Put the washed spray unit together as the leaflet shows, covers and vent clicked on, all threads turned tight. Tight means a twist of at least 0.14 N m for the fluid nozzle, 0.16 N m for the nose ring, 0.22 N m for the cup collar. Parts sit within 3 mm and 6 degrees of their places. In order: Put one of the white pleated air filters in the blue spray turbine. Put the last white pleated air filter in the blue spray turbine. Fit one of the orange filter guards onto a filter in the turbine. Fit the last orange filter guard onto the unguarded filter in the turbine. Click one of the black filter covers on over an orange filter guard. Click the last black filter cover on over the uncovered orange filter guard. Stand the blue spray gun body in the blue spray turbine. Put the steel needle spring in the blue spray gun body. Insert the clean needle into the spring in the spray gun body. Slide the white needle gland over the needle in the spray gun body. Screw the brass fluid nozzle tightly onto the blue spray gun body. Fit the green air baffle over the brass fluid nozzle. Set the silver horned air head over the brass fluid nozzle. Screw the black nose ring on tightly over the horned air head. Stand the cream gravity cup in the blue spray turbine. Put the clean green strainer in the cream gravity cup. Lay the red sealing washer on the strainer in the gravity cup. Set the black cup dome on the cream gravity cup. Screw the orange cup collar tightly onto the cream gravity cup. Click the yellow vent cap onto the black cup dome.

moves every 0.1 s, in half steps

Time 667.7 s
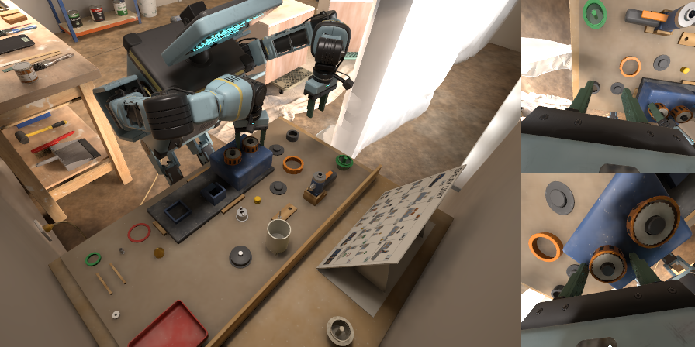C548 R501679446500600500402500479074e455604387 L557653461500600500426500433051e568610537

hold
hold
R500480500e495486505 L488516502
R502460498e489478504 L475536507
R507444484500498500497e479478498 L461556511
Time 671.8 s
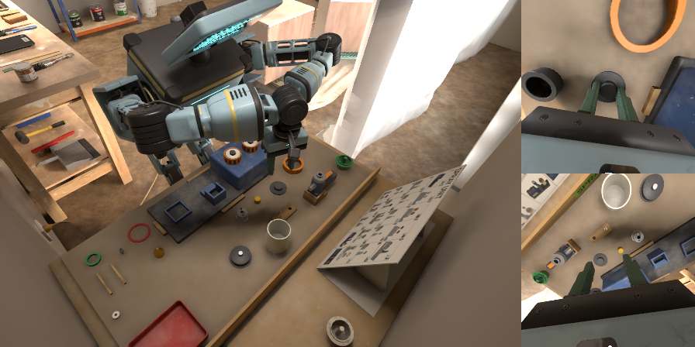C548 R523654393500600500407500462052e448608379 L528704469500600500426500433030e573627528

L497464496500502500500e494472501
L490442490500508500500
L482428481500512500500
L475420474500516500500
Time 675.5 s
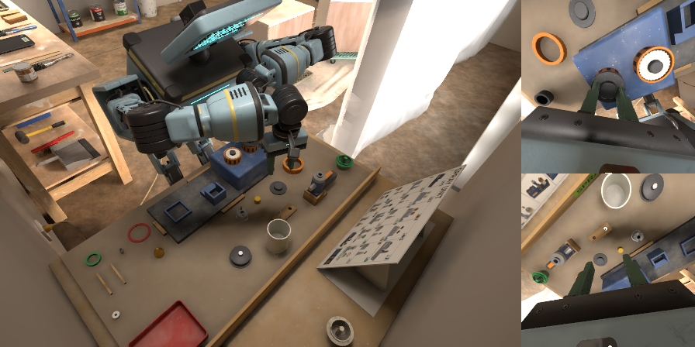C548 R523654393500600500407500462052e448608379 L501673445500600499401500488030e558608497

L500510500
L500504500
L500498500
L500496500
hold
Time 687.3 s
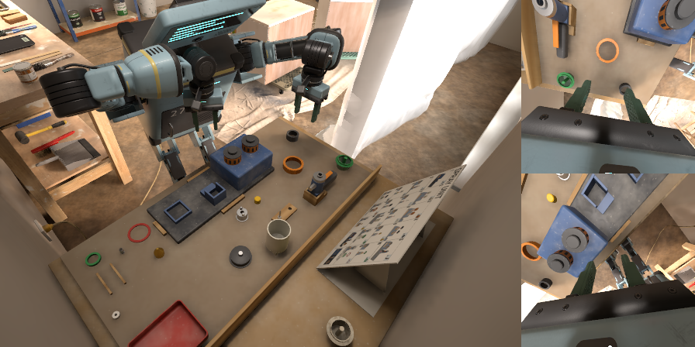C548 R466654436500600500402500483047e401597394 L547654456500600500427500568060e571620526

hold
hold
hold
hold
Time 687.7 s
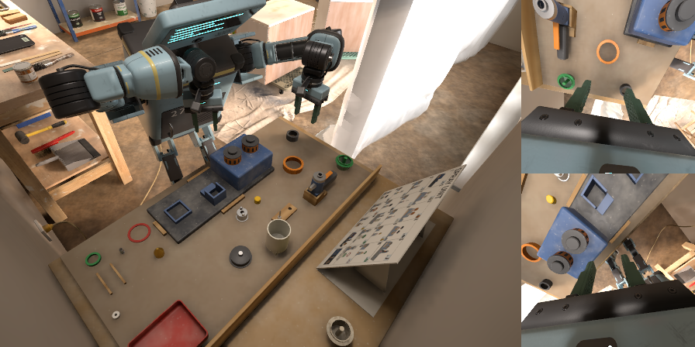C548 R466654435500600500402500482047e401597394 L548654455500600500427500568060e571620526

hold
hold
hold
R490500479500498500500 L505506481
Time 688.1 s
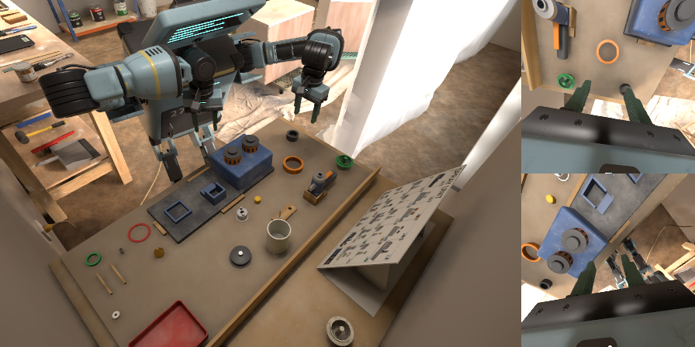C548 R466654435500600500402500482047e401597394 L548654455500600500427500568060e571620526

R478500457500496500497 L509512462
R467500431500494500500 L511520439
R458500414500494500497e427530479 L514524422
R452500405500492500500e421534482 L518528409
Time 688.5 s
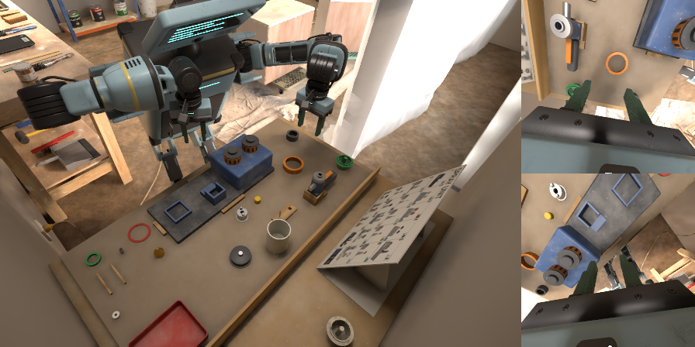C548 R458654419500600500402501478041e389603390 L551659441500600500427500568060e570621516

R451500401500492500500e424534487 L521528405
R451500399500492502500e429536491 L521530405
R451498399498492500495e436534495 L521530407
R451498399498492500500e441532499 L519528413
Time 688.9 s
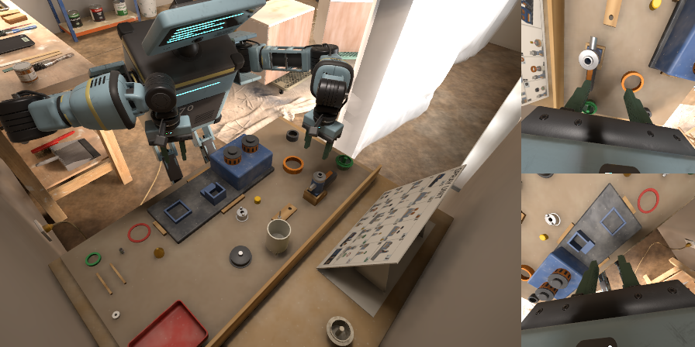C548 R447654397501600500404501472036e373610388 L555665421500600500427500568060e564623499

R451500399498492500497e449528501 L515522426
R451500399500492500500e456526502 L512516445
R451498401500492500500e462524503 L510510464
R455500409498492502500e474518503 L505506481
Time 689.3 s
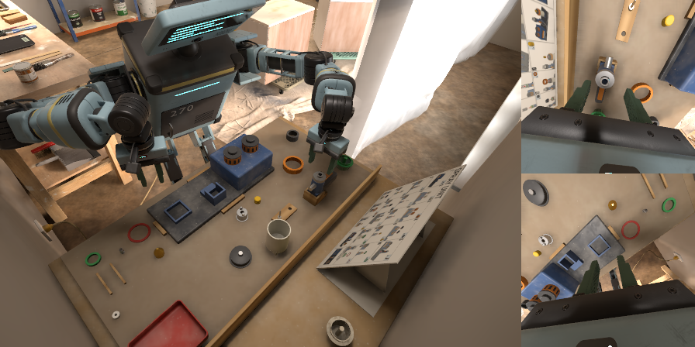C548 R436654376500600501406501466033e363616388 L557669410500600500427500568060e557624487

R461500418498492502500e482516501
R470498438498494500500e488506502 L502500498
R480500459498496500497e492504501 L502500500500500500500
R490500479
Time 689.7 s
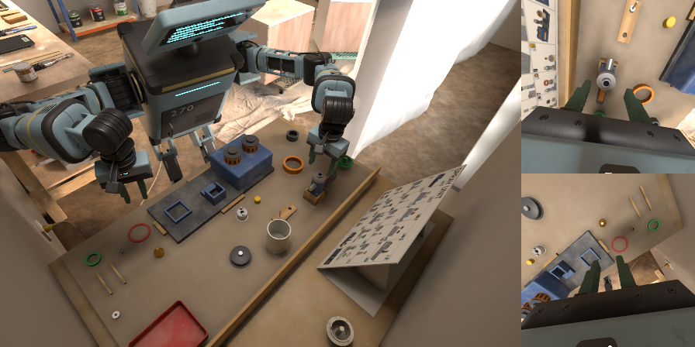C548 R430654364500600500407500462030e360619388 L557669410500600500427500568060e556625486

hold
hold
hold
hold
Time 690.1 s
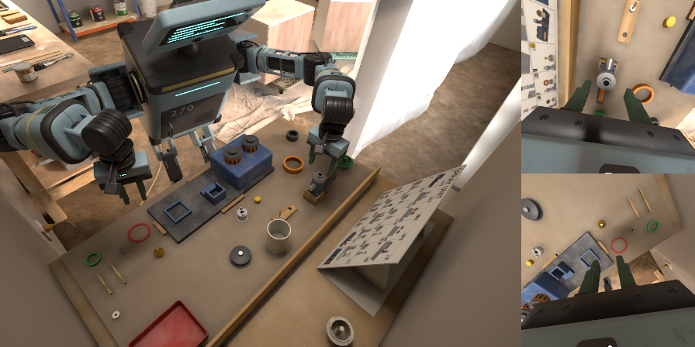C548 R430654363500600500407500462030e360619388 L558669410500600500427500568060e556625486

L504516501
L508532501
L508542501
L504544499
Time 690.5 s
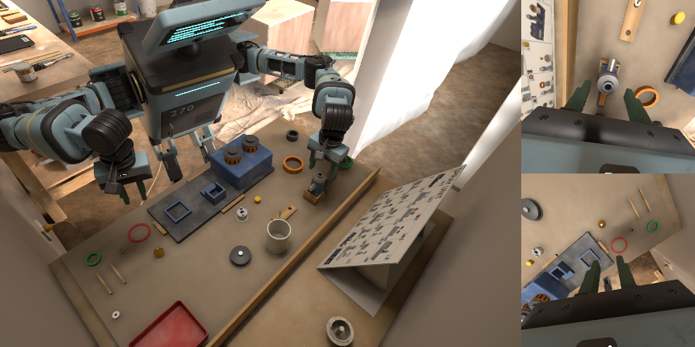C548 R430654363500600500407500462030e360619388 L559676410500600500427500568060e558628487

L500546500
L498546500e505514505
L500538500e503508504
L500528498e502514500
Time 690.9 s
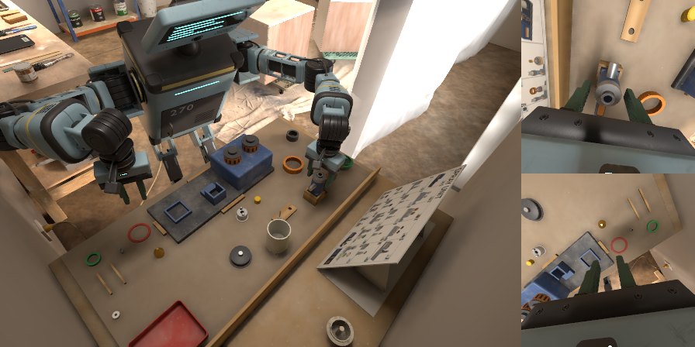C548 R430654363500600500407500462030e360618388 L559685410500600500427500568060e559631487

L500516500e502510500
L500504500
hold
R500500500 L500500500500500500470
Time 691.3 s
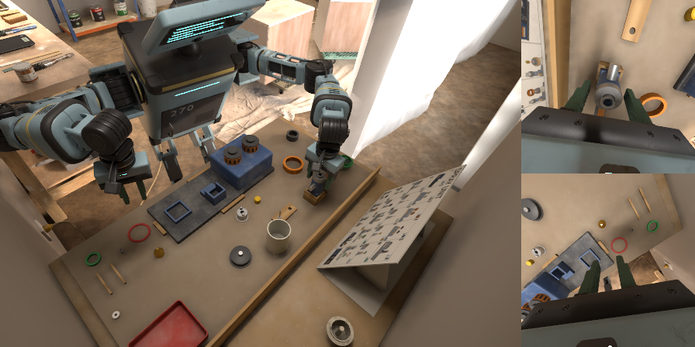C548 R430654363500600500407500462030e360619388 L559686410500600500427500568060e559632487

hold
hold
hold
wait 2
L500482500
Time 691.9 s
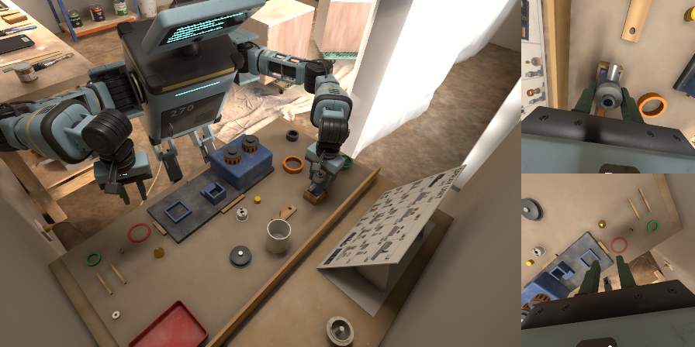C548 R430654363500600500407500462030e360619388 L559686410500600500427500568042e559632487

L500458500
L494428499
L486414501500498500500
L469424498500486500500
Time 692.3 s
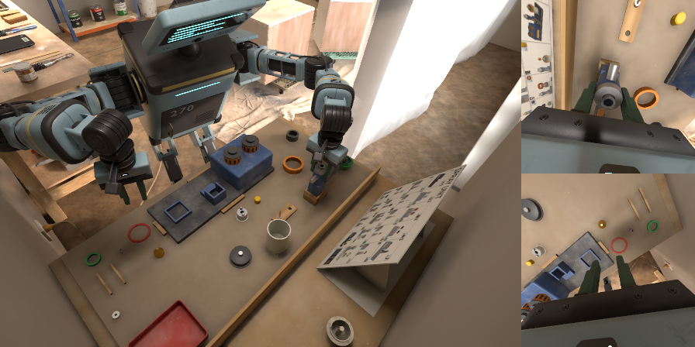C548 R430654363500600500407500462030e360619388 L558673410500600500426500568042e557627487

L451450497500470500500
L438468495500462500500e486476490
L436470493500462500500e481472485
L433470492500464500500
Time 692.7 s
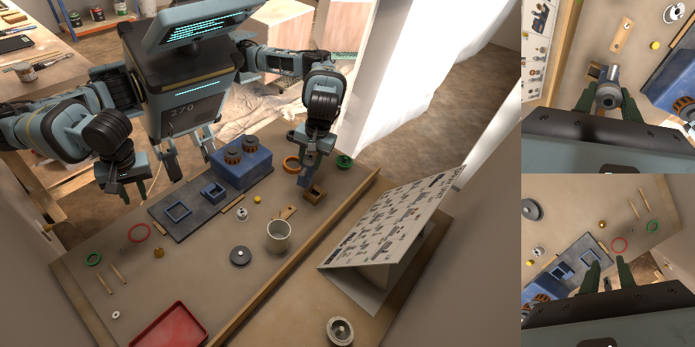C548 R430654363500600500407500462030e360618388 L545664408500600500412500547042e554621484

L432474494500462500500
L431470492500462500500
L432472494500462500500
L431472492500462500500
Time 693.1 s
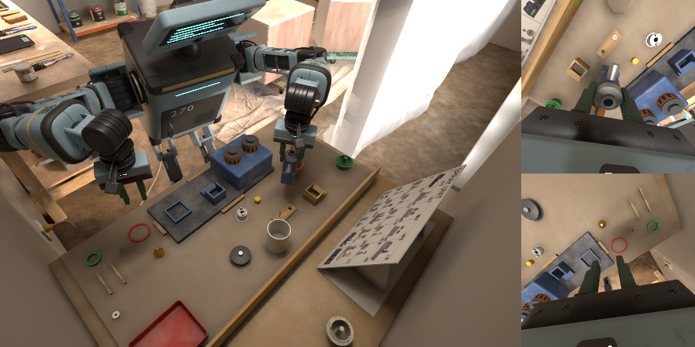C548 R430654363500600500407500462030e360619388 L531659407500600500402500520042e549617481

L434472494500462500500e470476481
L432472494502462500500e464472480
L432472494500462500500e464474480
L428474493500462500500e462478479
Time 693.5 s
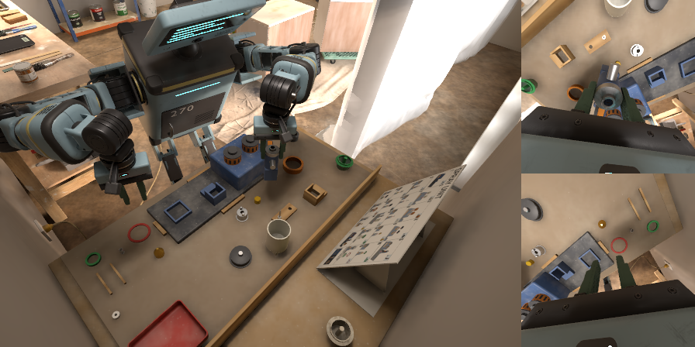C548 R430654363499600500407499462030e361619388 L516653405500600500400500492042e542613476

L425472491500462500500e458478479
L430480493500462500500e458480479
L436488493500462500500e462486481
L436496493500462500500e462490481
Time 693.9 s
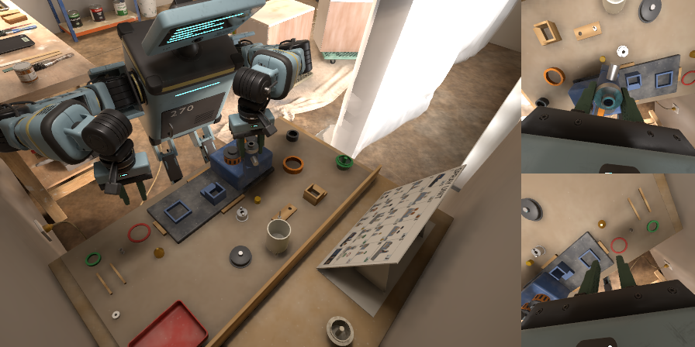C548 R430654363500600500407500462030e360619388 L501649403500600500407500464042e534609472

L436506493500462500500e462494481
L440532495500464500500e472506481
L444552494500466502500e478514482
L446566494500470502500
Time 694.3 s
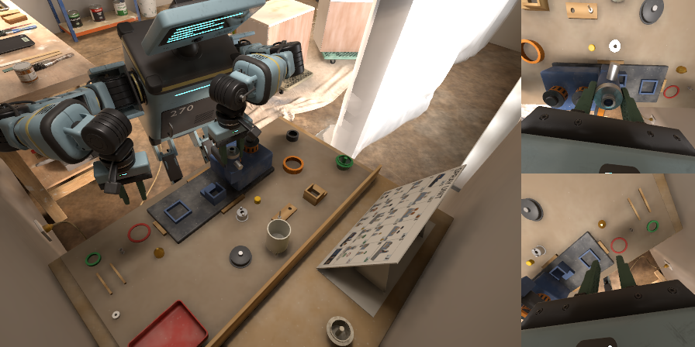C548 R430654363500600500407500462030e360619388 L487656402500600499420500440042e527609468

L450566495500472500500
L460550495500480500500
L475532496500486502500
L488514500
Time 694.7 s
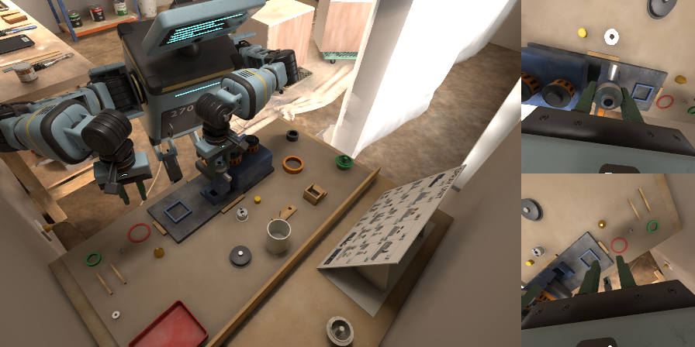C548 R430654363500600500407500462030e360619388 L479667401500600500431500428042e524614464

L494504501
L498498500502500500500
hold
hold
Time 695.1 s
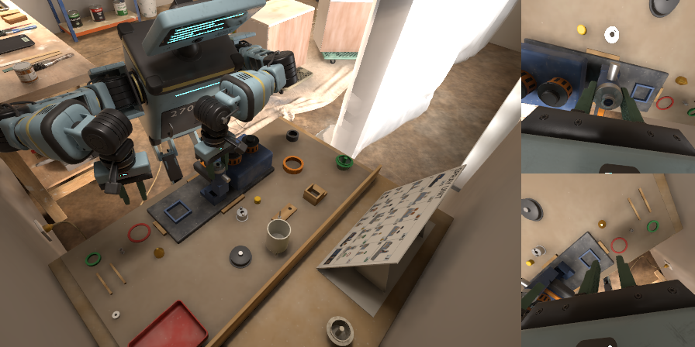C548 R430654363500600500407500462030e361619388 L478668401500600500432500427042e523615463

hold
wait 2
L485498509500498500500
L472500515
L474504513
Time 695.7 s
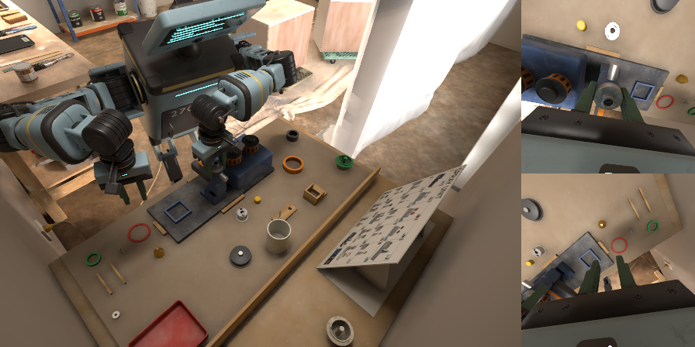C548 R430654363500600500407500462030e360619388 L475668402500600500432500426042e522614463

L485508507500500502500
L492512503
L498512502
L500508502
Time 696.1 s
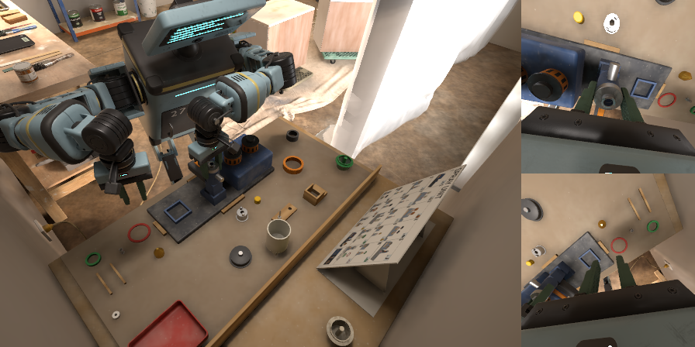C548 R430654363500600500407500462030e360619388 L473671403500600500432500426042e522615463

Le498494500
hold
hold
L500498500
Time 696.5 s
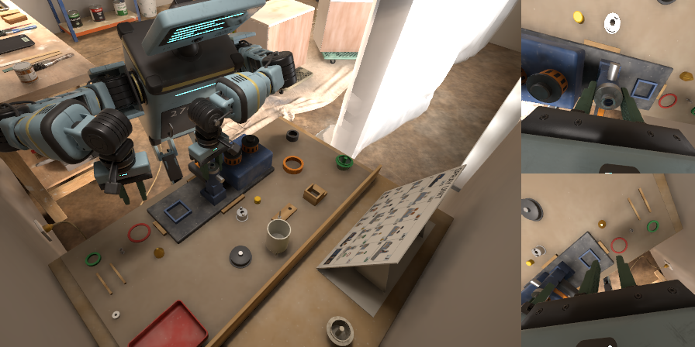C548 R430654363500600500407500462030e360619388 L473672403500600500432500426042e522615463

hold
hold
L500508500
L500520500
L502528500
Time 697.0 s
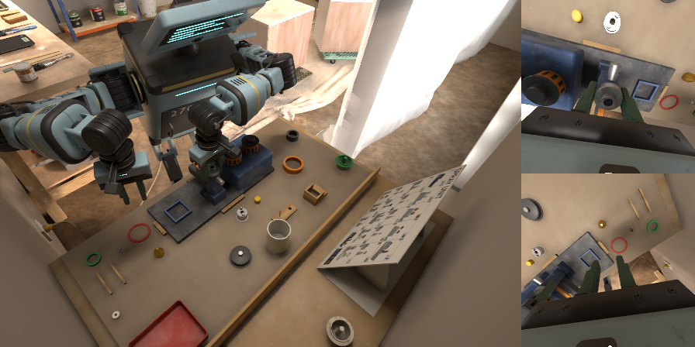C548 R430654363500600500407500462030e360619388 L473675403500600500432500426042e522616463

L502530500
L500526500
L500518500
L500508500
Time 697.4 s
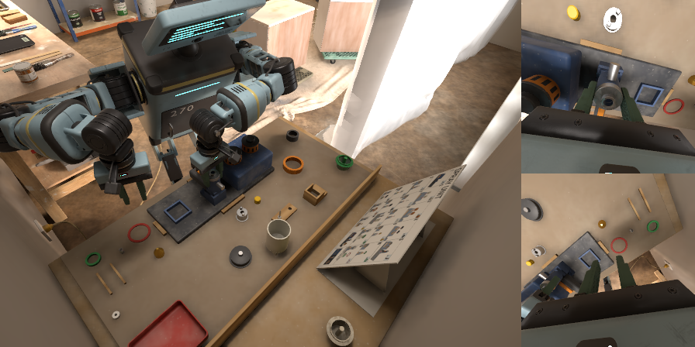C548 R430654363500600500407500462030e360619388 L473680403500600500432500426042e523619462

L500502500
hold
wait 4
L500500500500500500515
hold
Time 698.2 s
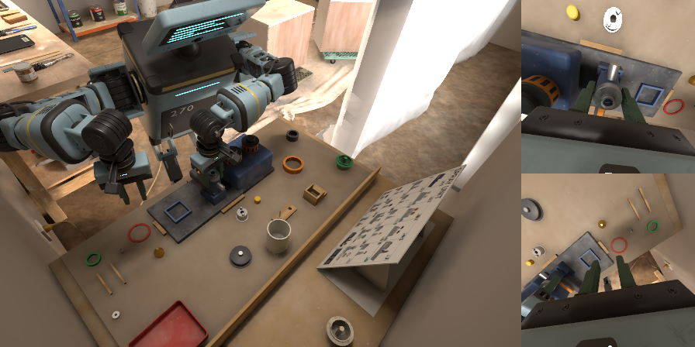C548 R430654363500600500407500462030e360619388 L473680403500600500432500426053e523620462

hold
hold
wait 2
R493516495 L500480500
R484534491 L502456500
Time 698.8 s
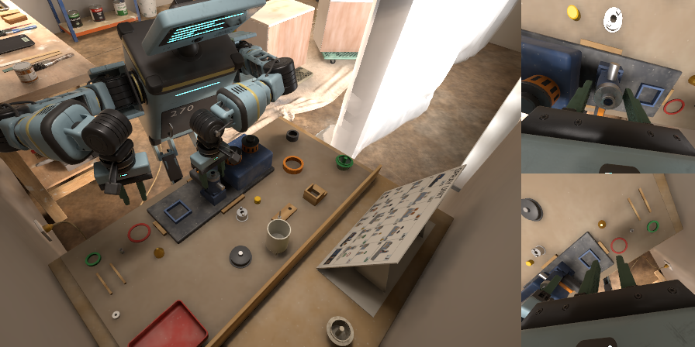C548 R430655363500600500407499462030e360619388 L473679403500600500432500426057e523619462

R475552486 L508432501e498464513
R468566483 L521420502500500498493e504456520
R464576482 L554438506e529470527
R462582481 L589464508500500500494e555486535
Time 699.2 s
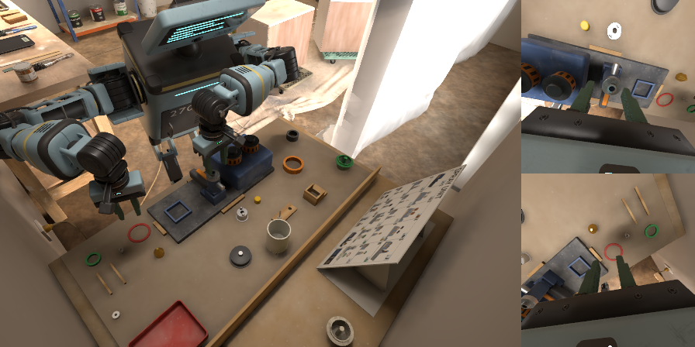C548 R423669360500600500407500463030e354626389 L479664404501600500432500426050e525611466

R462586481 L605478509
R462584479 L607478509500500500494
R464574482 L605480509
R469562485500500498500 L605480509500500500495
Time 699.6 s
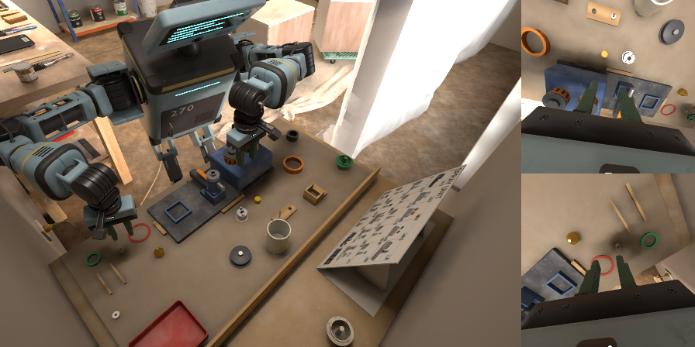C548 R415686356500600500407500462030e347633391 L502660406500600499432500426038e539611474

R477546488 L605480509e541496537
R486530492500500500500 L605480509502500500495e535496536
R493514495 L597480509e527498528
R498504498 L583484507500502500500
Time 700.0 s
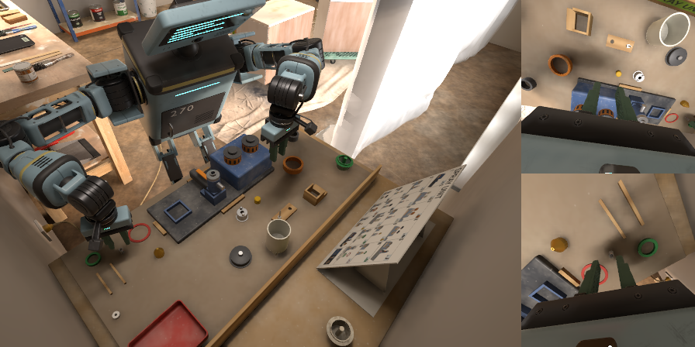C548 R411694354500600500407500462030e345636392 L525656408500600500432500426028e547611481

L562490505
R500500500 L543492502
L521496502
L506498501500500498497
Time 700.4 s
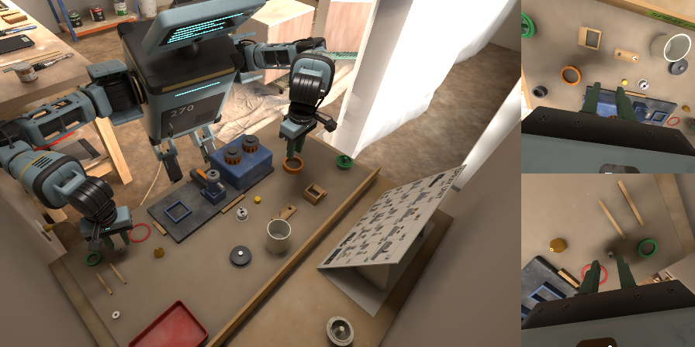C548 R411694354500600500407500462030e345636392 L535654409499600500432499427028e549612484

hold
hold
hold
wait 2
R494520501
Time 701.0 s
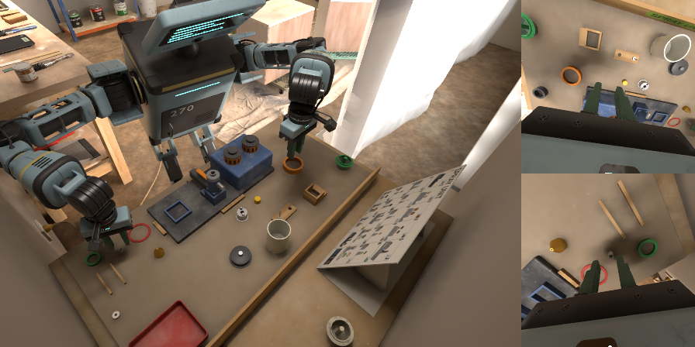C548 R411694354500600500407500462030e345636392 L535654409500600500432500427025e549612484

R490538500
R492542499
R498534500e504502497
R502520500
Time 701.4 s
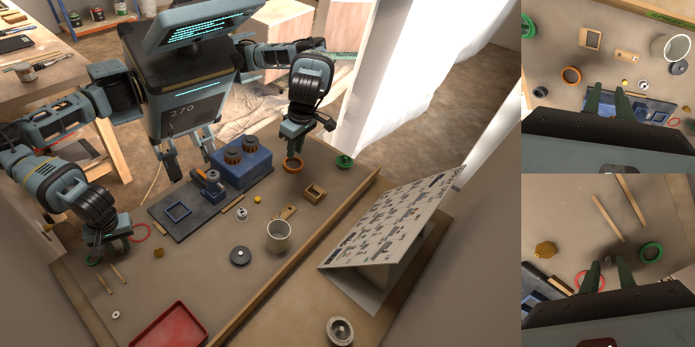C548 R410702354500600500407500462030e344638393 L534654409500600500432500427025e549611484

R502506500
hold
R498500500500500500480
hold
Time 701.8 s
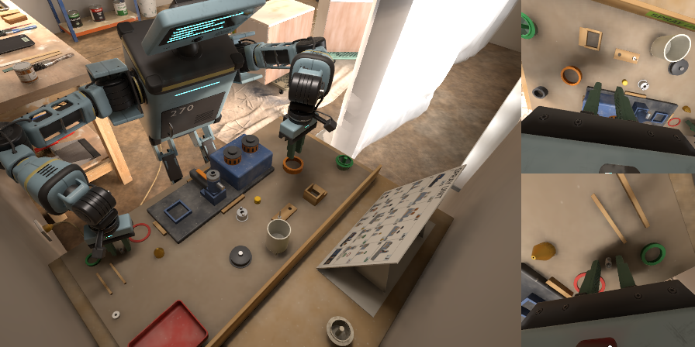C548 R410703354500600500407500462021e344638393 L535654409500600500432500427025e549611484

hold
hold
R502498500500500500497
hold
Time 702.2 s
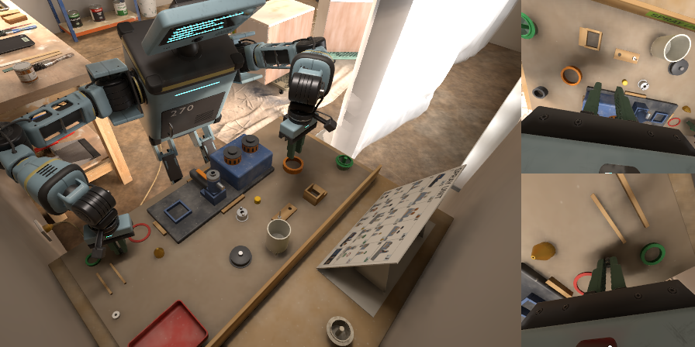C548 R410703354500600500407500462010e344638393 L535654409500600500432500427025e549611484

R500500500
hold
hold
R502484502
R509466506
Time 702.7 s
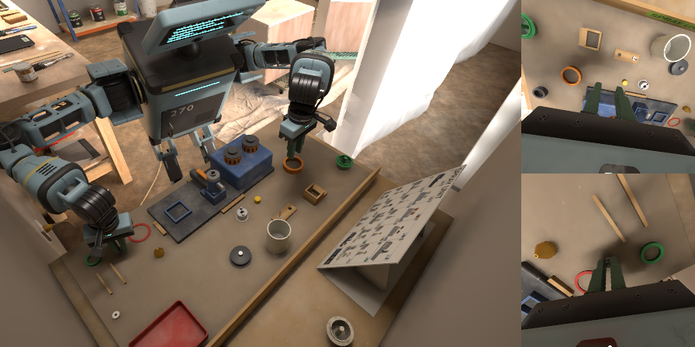C548 R410700354500600500407500462010e344637393 L535654409500600500432500427025e549611484

R526454520
R543452535
R559452546
R569456554e541474482
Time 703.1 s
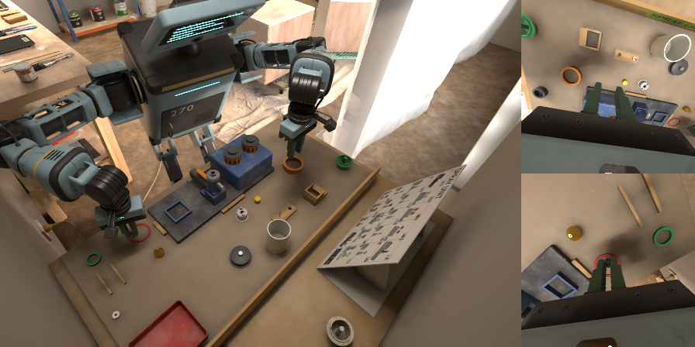C548 R421690362500600500407500462010e348634391 L535654409500600500432500427025e549611484

R574456558e549472479
R574456558e553472480
R574458558e558470481
R574458558e560470483
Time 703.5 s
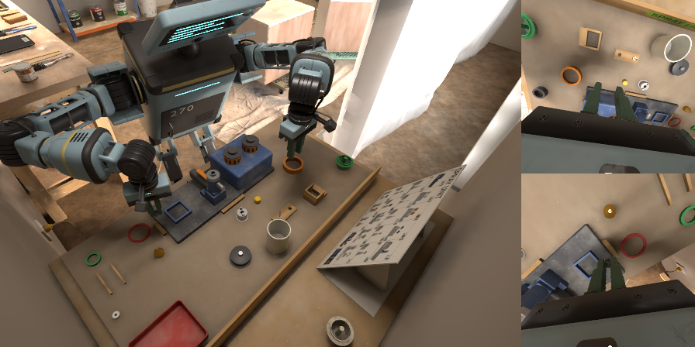C548 R437681374500600500407500462010e359628386 L535654409500600500432500427025e549612484

R574454558e563466486
R574456558e567464490
R574458558
R574456558
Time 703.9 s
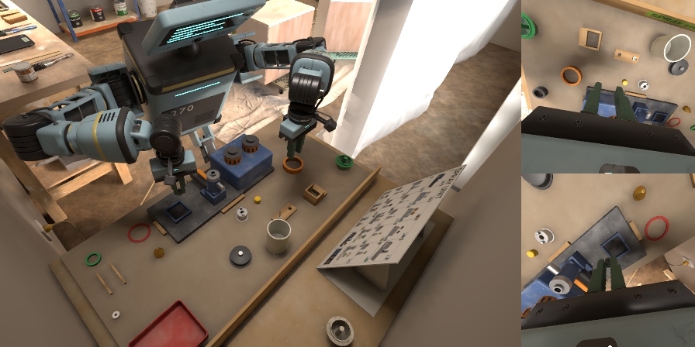C548 R453671387500600500407500462010e374621384 L535654409500600500432500427025e549612484

R573456556
R571458556
R567466553e573470509
R557478544e565472512
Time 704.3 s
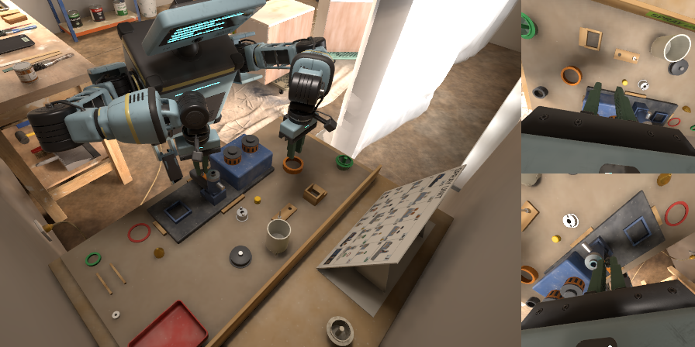C548 R468663399500600500407500462010e391614385 L535654409500600500432500427025e549611484

R542496531
R526510520
R512512510
R505506503
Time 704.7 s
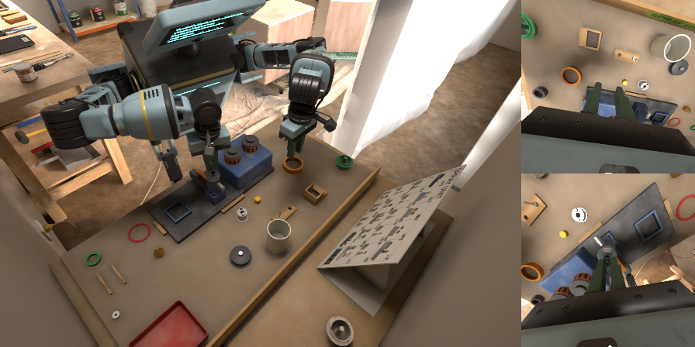C548 R473664402500600500407500462010e398613386 L535654409500600500432500427025e549611484

hold
hold
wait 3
R501506504
R501512508
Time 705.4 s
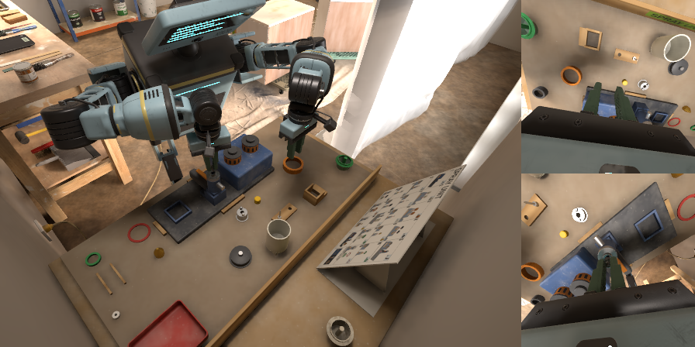C548 R473664403500600500407500462010e398613386 L535654409500600500432500427025e549611484

R501514506
R500514502
R500514500
R500512500
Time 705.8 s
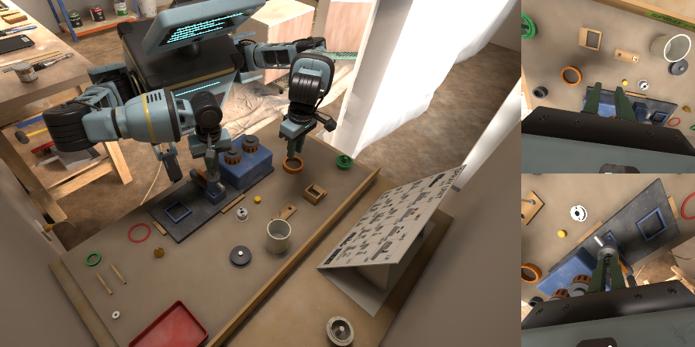C548 R473668403500600500407500462010e398614385 L535654409500600500432500427025e549611484

R500508500
hold
hold
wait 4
R500500500500500500516
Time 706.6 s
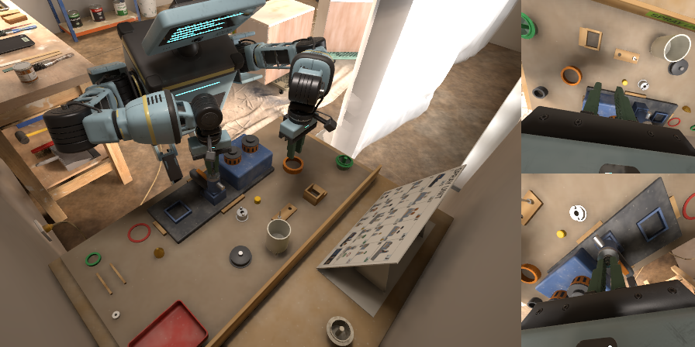C548 R473669403500600500407500462010e398615385 L535654409500600500432500427025e549611484

hold
hold
hold
hold
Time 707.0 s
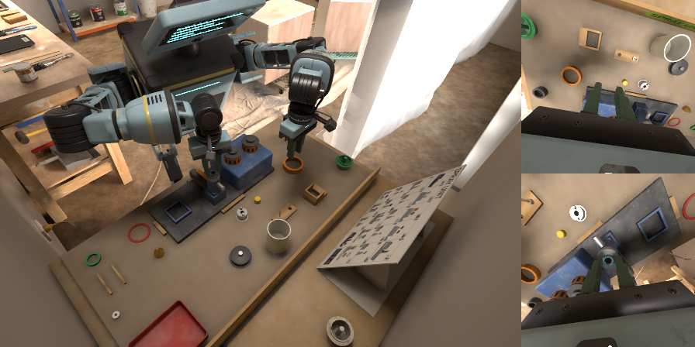C548 R473669403500600500407500462026e398615385 L535654409500600500432500427025e549611484

hold
hold
hold
hold
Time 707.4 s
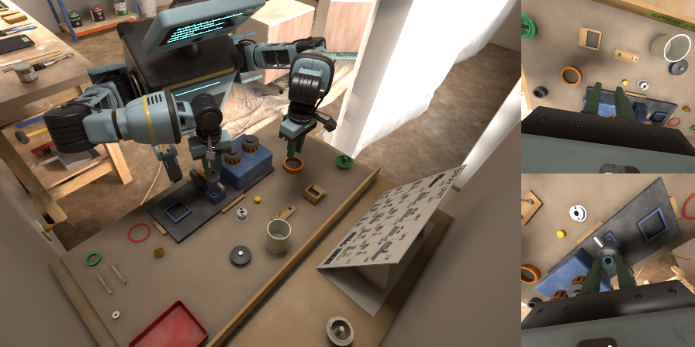C548 R473669403500600500407500462026e398615385 L535654409500600500432500427025e549611484

R495486495500504500500 L499506496
R490472488500508500500 L498514490
R475472466500518500500 L495520485
R461482444500526500503e453494498 L493524483
